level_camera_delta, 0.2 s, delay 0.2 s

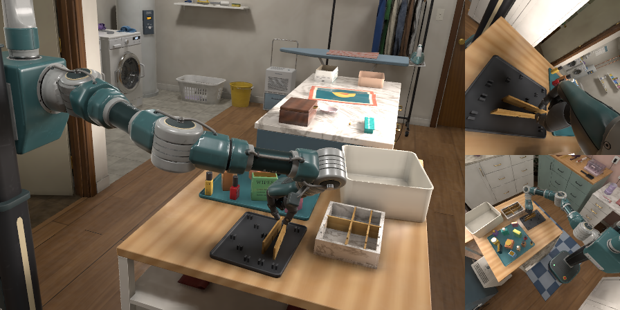R 145 540 952, 8 96 25, -76 -10 64, 2, tips 15 34 124, 16 59 125, 6 44 75, -10 40 66, -21 39 60. Base. Camera 618, 2 37 93, 100 -4 0

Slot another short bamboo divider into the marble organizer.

R472512490499475501501t500500500i500500500m500500500r500500500l500500500 B500500500
